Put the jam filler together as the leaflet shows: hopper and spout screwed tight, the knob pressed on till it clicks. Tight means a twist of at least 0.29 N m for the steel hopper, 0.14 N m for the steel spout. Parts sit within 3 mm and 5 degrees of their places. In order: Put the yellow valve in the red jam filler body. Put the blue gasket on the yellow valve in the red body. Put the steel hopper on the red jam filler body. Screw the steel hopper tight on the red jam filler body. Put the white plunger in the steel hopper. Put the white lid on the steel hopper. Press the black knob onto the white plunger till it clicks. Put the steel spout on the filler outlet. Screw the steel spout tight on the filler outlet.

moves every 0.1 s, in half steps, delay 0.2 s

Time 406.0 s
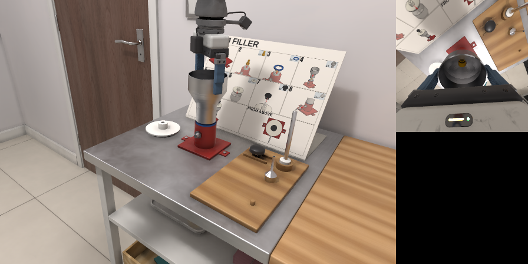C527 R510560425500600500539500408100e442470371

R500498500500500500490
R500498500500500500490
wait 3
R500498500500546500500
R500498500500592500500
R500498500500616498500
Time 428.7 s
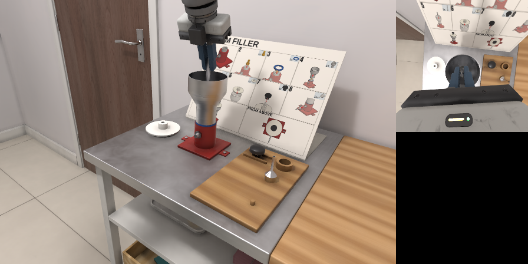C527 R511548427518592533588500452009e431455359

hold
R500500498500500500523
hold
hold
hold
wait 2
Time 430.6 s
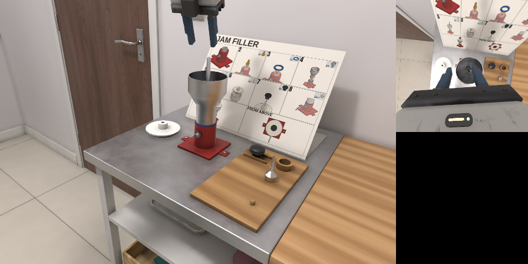C527 R503534433516592535590501456048e424451357

R435576546500490500500
R440584542500490500500
R450592535500490500500
R456598531500492502500
R463602524498492502500
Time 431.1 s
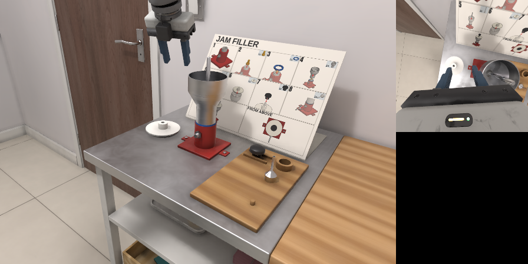C527 R487553444513592536593501464048e423453365

R471604518498492500500
R479604513498490498500
R484602509500492500500
R490588505500492500500
R494572502498494500500
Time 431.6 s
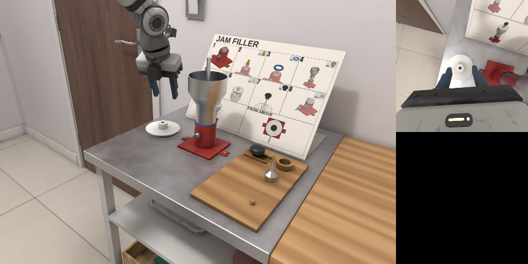C527 R481579448510593535596501471048e428463376

R498548500
R498530500
R500514500
hold
R500500500
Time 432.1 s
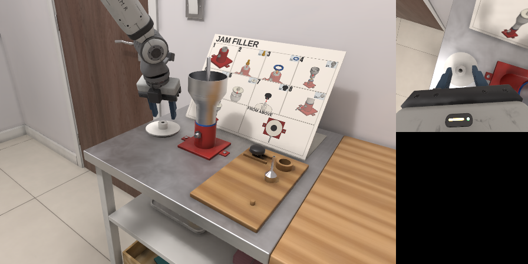C527 R480591448509593535596500473048e432469380

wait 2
R496502498
R494508498
R494520498
R494528498
R496530498500498500500
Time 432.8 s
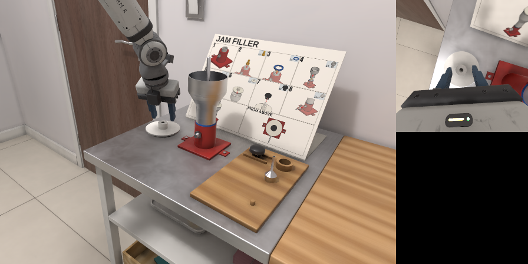C527 R479593448509593535596500473048e432470381

R498524500
R500516500
R500510500
hold
R500502500
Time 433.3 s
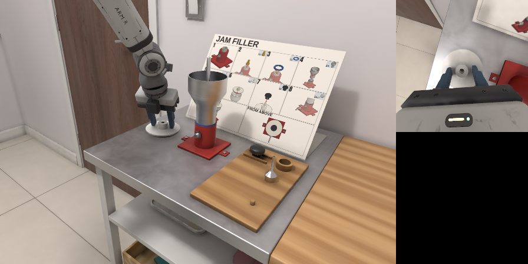C527 R479599448509593535597500474048e434473383

R500500500500500500460
R500500500500500500460
R500498500500500500460
R500500500500500500460
R500500500500500500464
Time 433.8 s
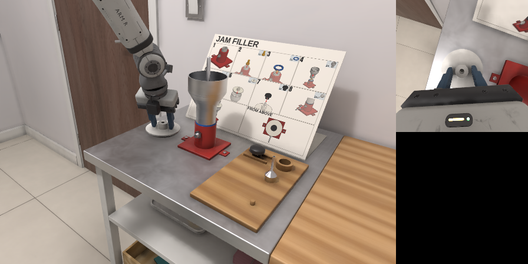C527 R479599448509593535597500474036e434473383

hold
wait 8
R500490500
R500474500500502500500
R500444500502504500500
R500418500504504502500
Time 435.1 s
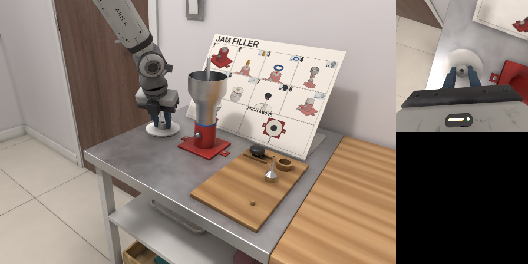C527 R479598448509593535597500474028e433472382

R504398498504506502500
R508392496504508502500
R510388493502508502500
R512388493502508502500
R517390489500508502500
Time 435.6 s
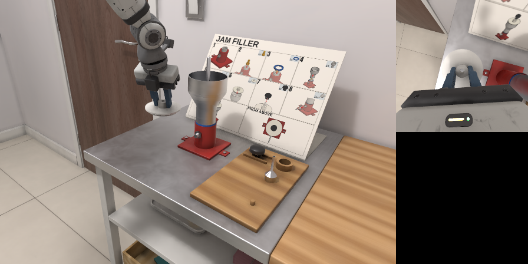C527 R479576447510592537595502469028e426459372

R523392485500508500500
R529394480500508500500
R535396476498510500500
R542402469498510500500
R552410463498508498500
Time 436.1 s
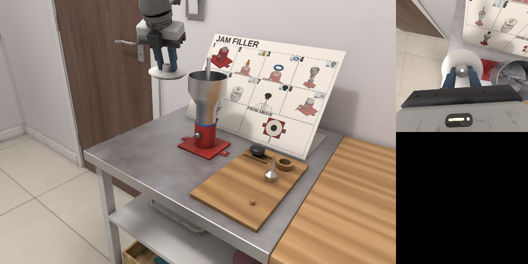C527 R485548444512592537593503462028e420451362

R563424454498508498500
R573440448498508498500
R577466447498508498500
R571490450498506498500
R556514461498506498500
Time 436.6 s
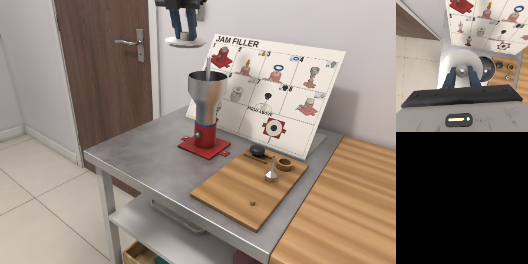C527 R500529433515593534590502456028e423449356

R537526474498504500500
R517526487
R506522496
R500512498500502498500
hold
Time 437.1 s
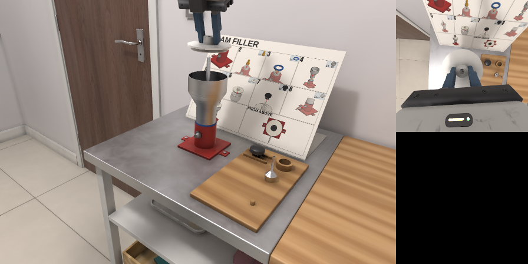C527 R511533426517593532588501453028e428452356

R498500500
hold
hold
hold
hold
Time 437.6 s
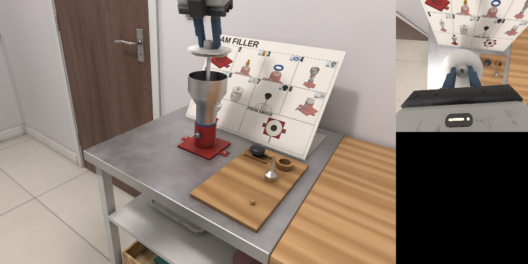C527 R511534426518593532588500452028e428452356

R500502500
R500504500
R500506498
R498504498
R498506498
R500510500
R500512500
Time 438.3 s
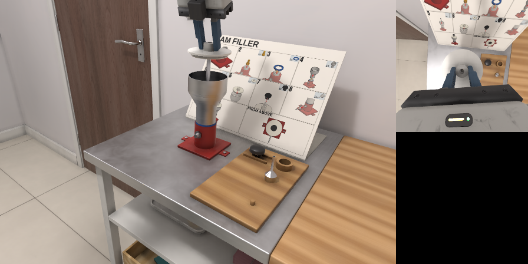C527 R510536425518593532588500452028e428452356

R500512500
R498510500
R498512500
R500512500
R500512500
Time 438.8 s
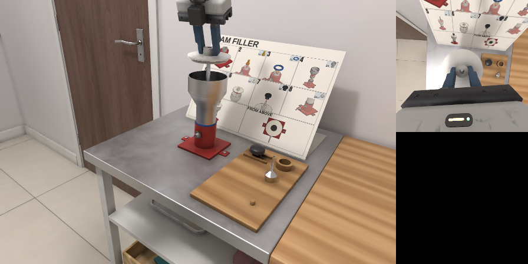C527 R510539426518593532588500452028e429453357

R500510500
R498512500
R498512500
R500512500
R500510500
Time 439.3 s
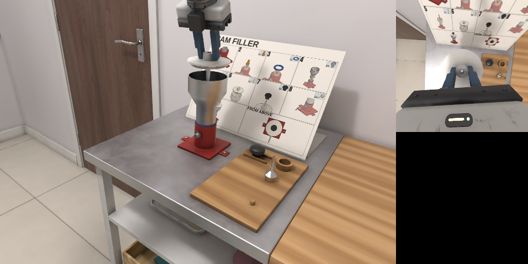C527 R510542426518593532588500452028e429453357

R500510500
R500510500
R498512500
R498512498
R498512498
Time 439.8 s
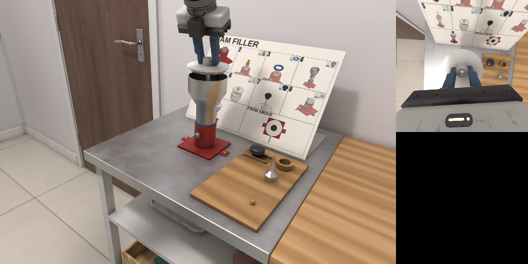C527 R510545426518593532588500452028e430454358

R500510500
R500510500
R500512500
R500512500
R500512500
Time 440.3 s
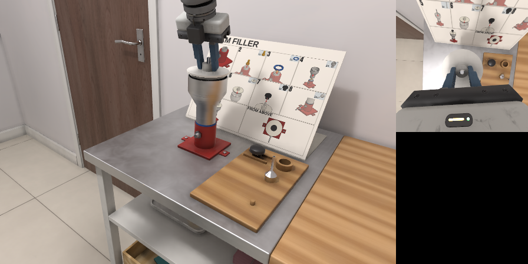C527 R510548426518593532588500452028e431455358

R498510500
hold
R500498500
R500498500
hold
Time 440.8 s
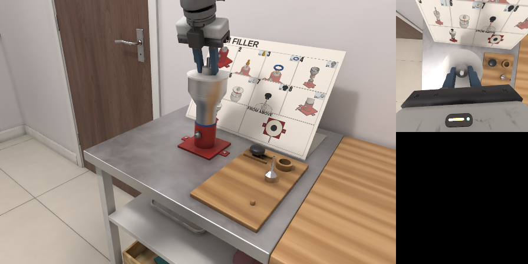C527 R510550426518593532588500452028e431455359

hold
hold
hold
R500500500500500500516
hold
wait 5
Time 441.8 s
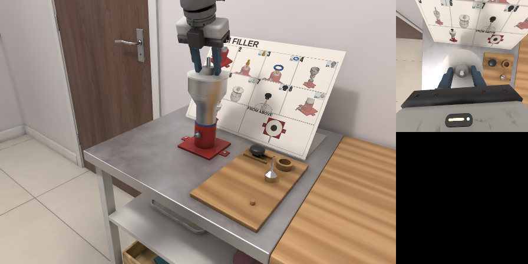C527 R510550426518593532588500452044e431455359

hold
R498486500
R500472500
R500454500
R502444498
R512446493500502500500
R525456487500504500509
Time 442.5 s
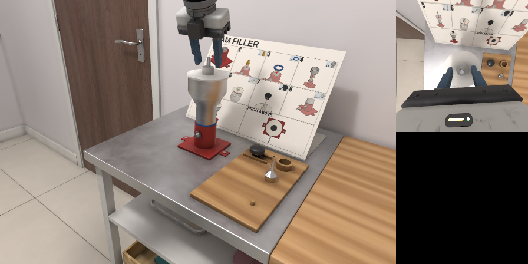C527 R510542426518593532588500452044e429453357

R551474475500506502500
R574488464500506502500
R588512457500506500500
R588534455502508498500
R580558459502508498500
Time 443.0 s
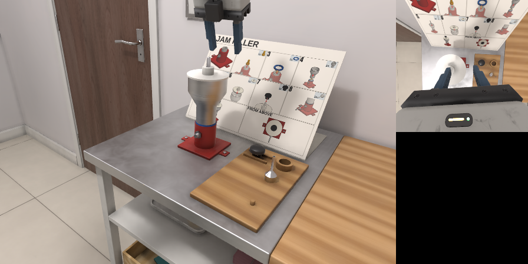C527 R524536419518593531585501448053e436457355

R568576464500508498500
R554590471500508500500
R543598477500508500500
R533604482502508498500
R523606487500508498500
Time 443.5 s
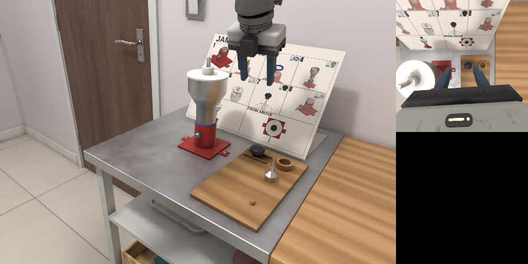C527 R541556411521593530582501442053e450469356

R516606491500506498500
R510602495500506498500
R506590496500506498500
R502572498500506500500
R500548500
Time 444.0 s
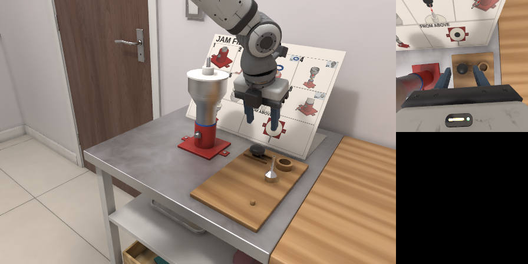C527 R545582409523593529578500437053e458480358

R500530500
hold
hold
R498498500
hold
